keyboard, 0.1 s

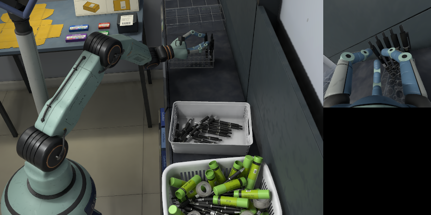R 109 911 1336, 94 -4 33, 20 85 -48, 26, tips 0 -21 147, 18 10 146, -18 11 147. Base. Camera 1012, -6 69 72, 100 8 0

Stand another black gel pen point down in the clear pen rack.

> middle 2 -1 0
